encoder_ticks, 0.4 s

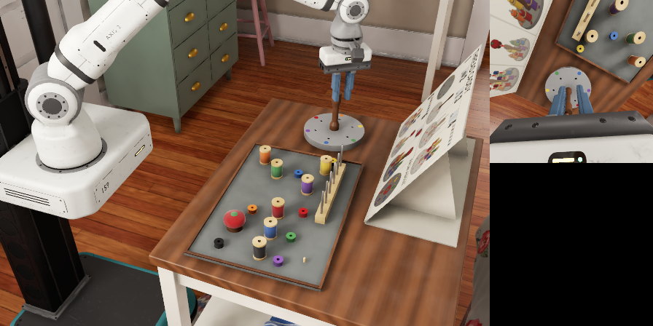R joints -30 43 71 0 66 87, 625 329 944, -1 0 -100, -84 -54 1, 19. Torso joints 451. Base. Camera 841 -811 1595, -31 74 -60, 93 36 -3
1710,2541,2857,2052,2797,3034,19,451,0,0,2048

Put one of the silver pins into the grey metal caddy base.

1799,2543,2912,2050,2743,2946,19,451,0,0,2048
